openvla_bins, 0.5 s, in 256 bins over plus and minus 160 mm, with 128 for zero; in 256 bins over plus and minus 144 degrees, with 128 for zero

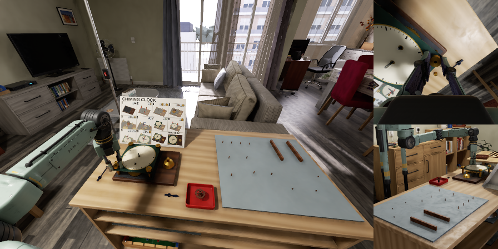R -330 184 641, -1 83 56, -83 31 -47, 24. Base. Camera 605, 0 -83 -56

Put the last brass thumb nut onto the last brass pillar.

128 128 128 128 129 129 83 128 128 128
